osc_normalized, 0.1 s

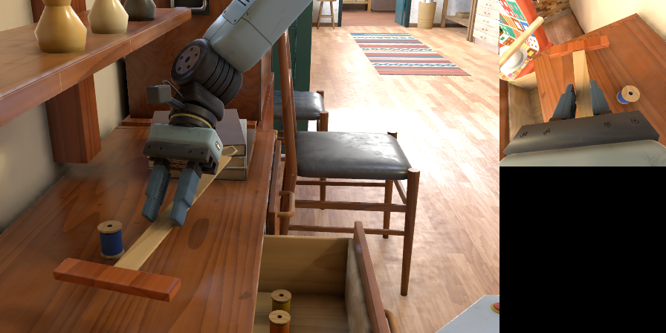R 345 865 83, -38 62 -69, 85 52 0, 29. Camera -221 1196 399, 71 -60 -36, -65 -76 0

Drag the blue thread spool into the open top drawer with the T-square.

[0.075, -0.020, 0.007, -0.005, 0.007, -0.115, 1.00]
